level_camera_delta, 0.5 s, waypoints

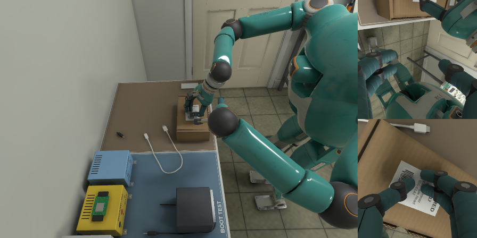R 20 677 622, -45 89 4, -46 -27 84, 7, tips 0 -12 145, 12 12 147, -12 12 146. L 123 571 494, 15 71 68, -3 -69 73, 59, tips 0 39 145, 12 -38 147, -12 -38 146. Base. Camera 763, -3 76 65, 100 5 0

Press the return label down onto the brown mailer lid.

R514497502500500500502t500497501i500499500m500500500 L499501500500500500501t500500500i500500500m500500500 B500500500
